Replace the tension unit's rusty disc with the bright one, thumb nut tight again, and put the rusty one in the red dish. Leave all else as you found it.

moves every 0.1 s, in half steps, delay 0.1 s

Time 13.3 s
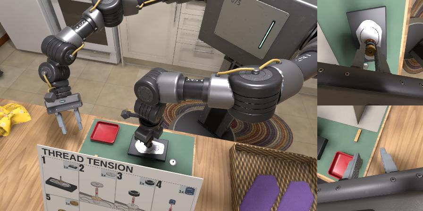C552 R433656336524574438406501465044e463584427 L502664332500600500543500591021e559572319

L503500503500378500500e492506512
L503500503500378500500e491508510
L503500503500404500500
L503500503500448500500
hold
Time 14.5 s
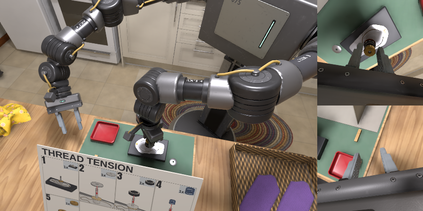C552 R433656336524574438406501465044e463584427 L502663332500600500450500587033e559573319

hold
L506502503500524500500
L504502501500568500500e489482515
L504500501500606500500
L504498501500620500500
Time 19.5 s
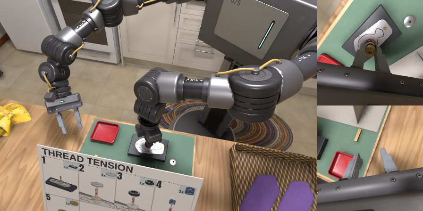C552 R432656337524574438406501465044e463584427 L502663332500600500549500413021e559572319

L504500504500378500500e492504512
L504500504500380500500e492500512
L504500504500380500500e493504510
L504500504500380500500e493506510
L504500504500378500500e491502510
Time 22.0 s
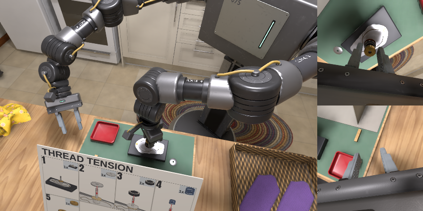C552 R433656336524574438406501465044e463584427 L502663332500600500460500592033e559573319

L503498503500618500500
L503500503500620500500
L504502501500622500500e490476520
L504502501500622500500
L504500501500620500500e492492514
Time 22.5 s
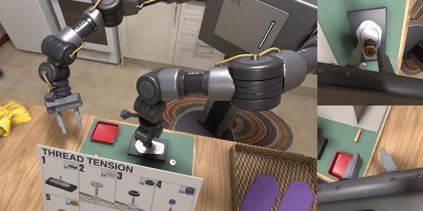C552 R433656336524574438406501465044e463584427 L502663332500600500557500582033e558566321

L504500501500620500500e493506510
L504500501500620500500e496510504
L504502501500622500500e493512510
L504502501500622500500e493510510
L504500501500620500500e496512504
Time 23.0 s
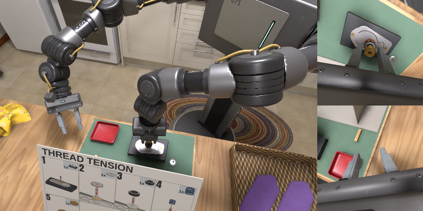C552 R433656336524574438406501465044e463584427 L502663332500600500600500492033e558564322

L504502501500620500500e496512504
L504502501500620500500e495510509
L503500503500620500500e493506510
L503500503500622500500e493508510
L503500503500620500500e495510506
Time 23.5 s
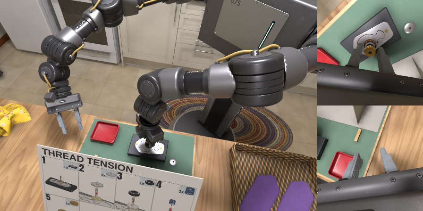C552 R432656336524574438406501465044e463584427 L502663332500600500533500406033e558564322

L504502501500620500500e493508510
L504500501500620500500e493506510
L504502501500622500500e493508510
L504500501500622500500e496512504
L504502501500622500500e496512504
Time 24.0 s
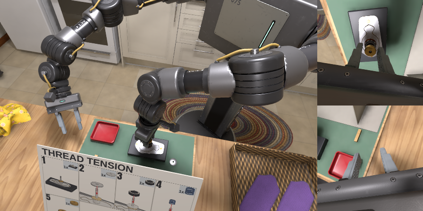C552 R432656336524574438406501465044e463584427 L502663332500600500443500418033e558563322

L504500501500620500500e493508510
L503502503500620500500e493504510
L503500503500620500500
L504502501500596500500
L503498503500552500500
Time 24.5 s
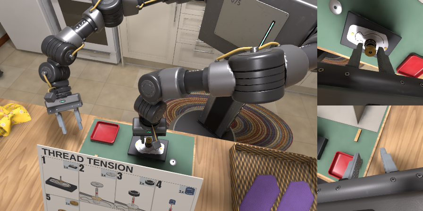C552 R433656336524574438406501465044e463584427 L502663332500600500400500507033e558563323

hold
hold
L504502501
L504502501500500500467
hold
hold
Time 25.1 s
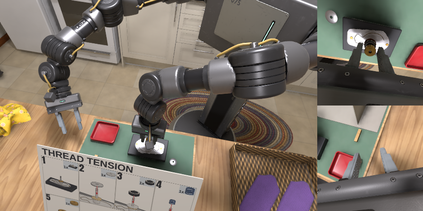C552 R432656336524574438406501465044e463584427 L502663332500600500402500520031e558561324

hold
L504500501500492500500
L504500501500454500500
L504500501500410500500
L504500501500384500500
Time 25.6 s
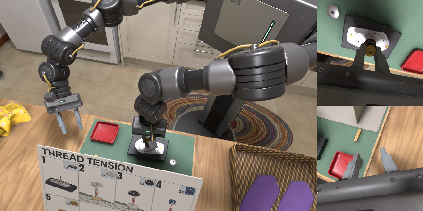C552 R432656337524574438406501465044e463584427 L502663332500600500400500500021e558561323

L504500501500380500500
L504500501500380500500
L504500501500378500500
L506500503500378500500
L506500503500378500500e496526504
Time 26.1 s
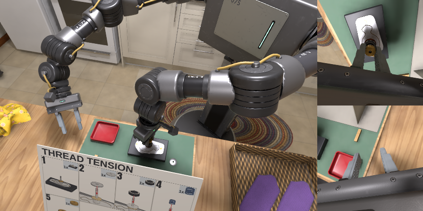C552 R432656336524574438406501465044e463584427 L502663332500600500458500409021e559571320

L506500503500380500500e493512507
L506500503500380500500e492506509
L506500503500378500500e492506509
L506500503500378500500e492506509
L506500503500380500500e493504510
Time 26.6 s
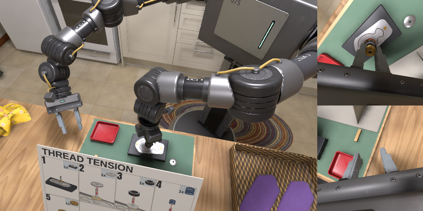C552 R432656336524574438406501465044e463584427 L502663332500600500549500413021e559572319

L504500504500380500500e492508512
L504500504500380500500e492506512
L504500504500380500500e492504512
L504500504500380500500e491502510
L504500504500378500500e493506510
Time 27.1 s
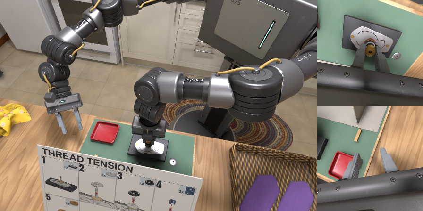C552 R433656336524574438406501465044e463584427 L502663332500600500600500508021e559572319

L504500504500378500500e493506510
L504500504500378500500e491500510
L504500504500380500500
L504500504500378500500e492506509
L503500503500378500500e491502510
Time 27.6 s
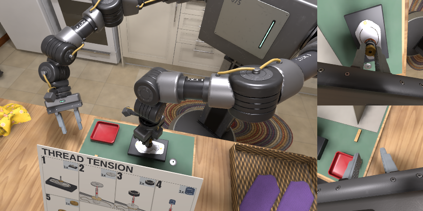C552 R433656336524574438406501465044e463584426 L502663332500600500543500591021e559572319

L503500503500378500500e491504510
L503500503500378500500e493508510
L503500503500386500500
L503500503500424500500
hold
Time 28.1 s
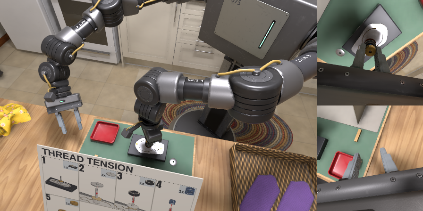C552 R433656336524574438406501465044e463584427 L502663332500600500456500590021e560573319

L503500503500494500500
hold
hold
L503500503500502500512
hold
hold
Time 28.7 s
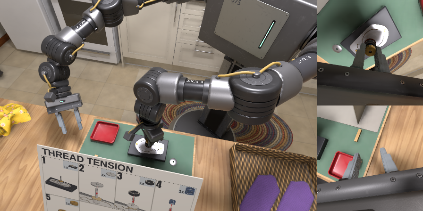C552 R433656336524574438406501465044e463584427 L502663332500600500450500586021e560574319

hold
L506502503500524500500
L506502503500568500500
L504502501500606500500e488476516
L504500501500618500500
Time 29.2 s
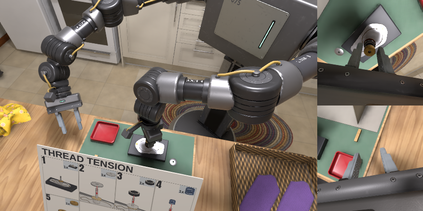C552 R432656336524574438406501465044e463584427 L502663332500600500468500595033e559573319

L504500501500620500500
L504500501500620500500
L504500501500622500500
L504500501500622500500
L504500501499622501500e492496514
